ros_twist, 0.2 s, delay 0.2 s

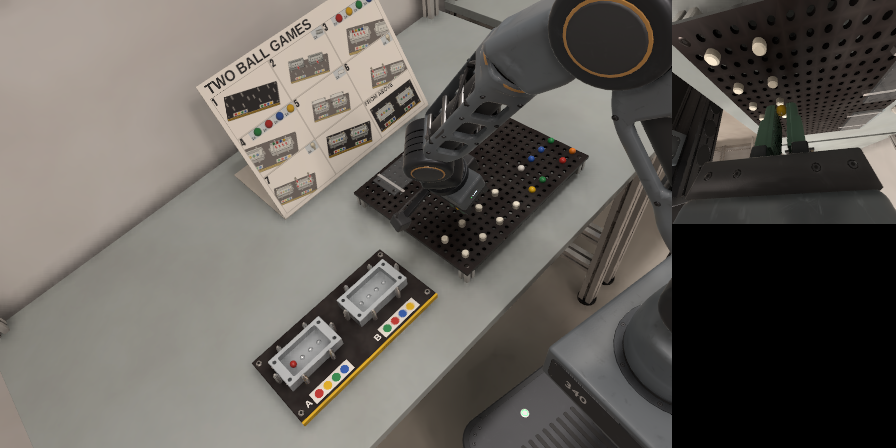R 90 -378 56, -38 -7 -92, 16 -99 0, 10. Base. Camera 459 50 751, -19 -59 -78, -83 52 -19

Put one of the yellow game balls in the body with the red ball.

twist: {linear: {x: 0.237, y: 0.026, z: 0.000}, angular: {x: 0.00, y: 0.00, z: 0.00}}
gripper: {position: 0.008}
cmd_vel: {linear: {x: 0.000, y: 0.000}, angular: {z: 0.00}}
